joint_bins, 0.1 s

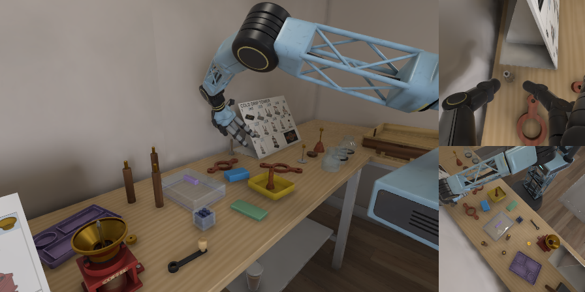R joints -39 69 -56 72 26 49 164, 927 27 122, 20 -49 -85, -96 -25 -9, 41, tips 0 -33 176, 30 125 157, 0 31 178, -30 121 160. Torso joints 470. Camera 0 687 467, 79 -51 -34, -54 -84 -1

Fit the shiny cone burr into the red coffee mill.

131 130 128 124 128 130 129 54 128 129 128 128 128 128 128 127 128 128 128 128 128
